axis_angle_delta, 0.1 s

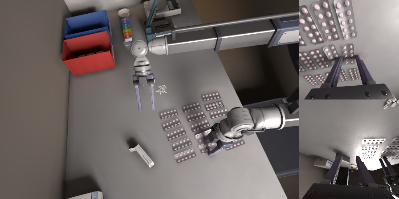R 809 -78 79, 10 71 -69, -99 14 0, 44. L 601 118 14, 24 0 -97, -1 100 0, 41. Camera 782 308 790, 1 -51 -86, -98 17 -12

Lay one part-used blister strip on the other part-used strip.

right position: 0.0 0.0 -0.1; rotation: 0.94 0.34 0.06 0.1
left position: -0.1 0.0 -0.2; rotation: 0.26 0.97 0.00 0.5; gripper: 3.8
